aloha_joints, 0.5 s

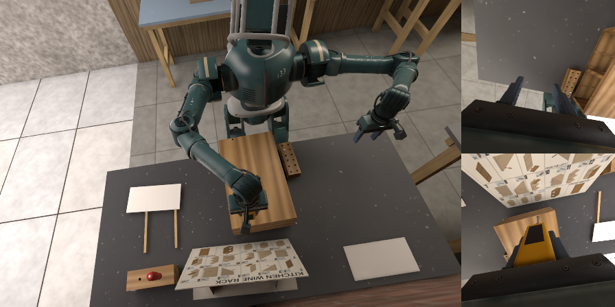R joints 105 19 -92 56 -81 100 38, 589 -146 327, 1 0 -100, 0 -100 0, 42. L joints 100 73 -79 115 -78 106 45, 378 332 314, 1 -2 -100, 1 -100 2, 58. Torso joints 429. Base. Camera 795 -168 1105, -49 -1 -87, 13 99 -8
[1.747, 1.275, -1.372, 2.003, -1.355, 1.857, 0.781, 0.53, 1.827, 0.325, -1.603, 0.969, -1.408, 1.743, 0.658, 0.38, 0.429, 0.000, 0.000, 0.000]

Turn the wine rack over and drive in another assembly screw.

[1.747, 1.274, -1.372, 2.001, -1.356, 1.857, 0.781, 0.53, 1.819, 0.326, -1.605, 0.972, -1.410, 1.736, 0.659, 0.29, 0.428, 0.000, 0.000, 0.000]
